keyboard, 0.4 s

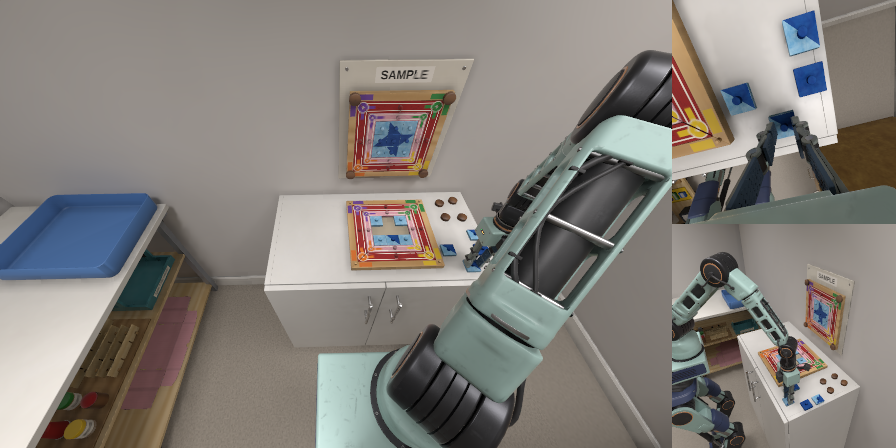R 444 677 403, -1 100 -2, 100 1 3, 28. Base. Camera 1509, 0 77 64, 100 0 0

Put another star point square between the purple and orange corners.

> f1 x28
